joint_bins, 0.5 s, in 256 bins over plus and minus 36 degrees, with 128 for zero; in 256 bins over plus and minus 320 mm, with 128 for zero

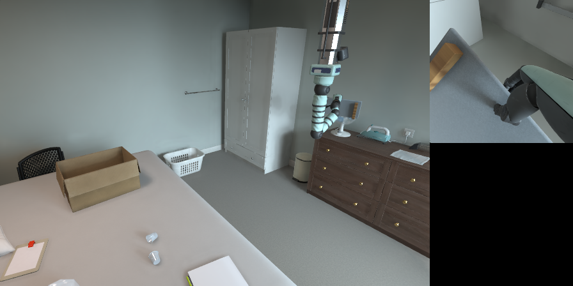R joints 20 -2 139 -37 -27 14, 491 10 469, 91 6 -41, 38 26 89, 7, tips 16 37 122, 22 59 125, 5 57 124, -11 55 121, -30 57 109. Torso joints 408. Base. Camera -1948 -644 918, 68 63 -37, 68 -73 0

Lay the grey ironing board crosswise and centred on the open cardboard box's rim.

130 130 128 124 126 130 0 128 128 128 128 128 128 128 128 128 128 128 128 128 128 128 128 68 145 185
